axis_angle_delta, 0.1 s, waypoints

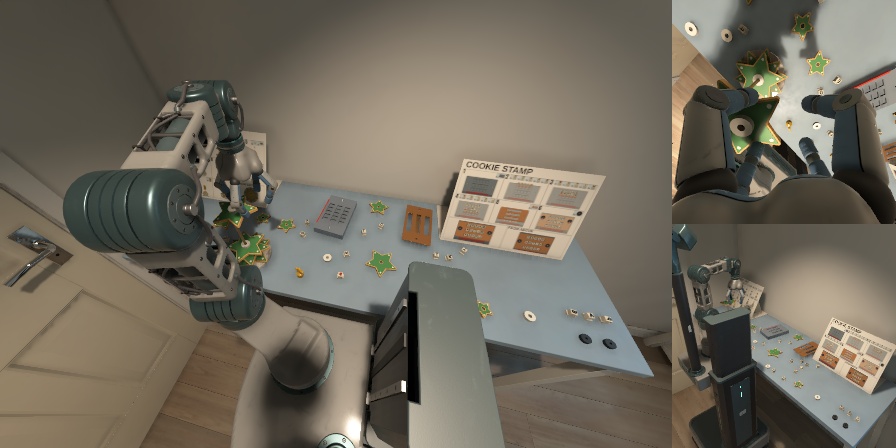R 290 -320 260, 0 0 -100, -99 -14 0, 82, tips 0 -57 158, 44 0 156, 0 45 156, -57 0 158. Base. Head -78 50. Camera -43 88 703, 13 -63 -77, -98 -21 0

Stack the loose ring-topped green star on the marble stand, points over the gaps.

position: -0.1 -0.1 0.0; rotation: -0.94 0.32 -0.12 0.5; gripper: 6.7; thumb: 0.0 0.9 -0.1; index: 0.1 0.0 0.0; middle: 0.0 0.0 0.0; ring: 1.2 0.4 -0.2
base: 1.3 0.0 0.0
